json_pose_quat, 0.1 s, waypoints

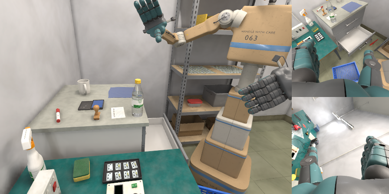R 695 -447 1394, 90 40 18, 3 -46 89, 156, tips 0 -96 181, 43 93 184, 14 93 184, -14 93 184, -43 93 184. L 607 27 1104, 19 -78 -59, -98 -13 -14, 156, tips 0 97 180, 43 -93 183, 14 -93 183, -14 -93 183, -43 -93 183. Camera 1381 16 1362, -75 -52 -42, -59 81 4
{"right": {"position": [0.695, -0.447, 1.394], "rotation": [0.265, 0.462, 0.445, 0.720], "gripper": 0.156, "thumb": [0.000, -0.096, 0.181], "index": [0.043, 0.093, 0.184], "middle": [0.014, 0.093, 0.184], "ring": [-0.014, 0.093, 0.184], "little": [-0.043, 0.093, 0.184]}, "left": {"position": [0.607, 0.027, 1.104], "rotation": [0.246, 0.650, -0.611, 0.378], "gripper": 0.156, "thumb": [0.000, 0.097, 0.180], "index": [0.043, -0.093, 0.183], "middle": [0.014, -0.093, 0.183], "ring": [-0.014, -0.093, 0.183], "little": [-0.043, -0.093, 0.183]}}

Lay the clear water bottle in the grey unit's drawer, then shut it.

{"right": {"position": [0.707, -0.463, 1.364], "rotation": [0.228, 0.554, 0.252, 0.760]}, "left": {"position": [0.606, 0.027, 1.104]}}
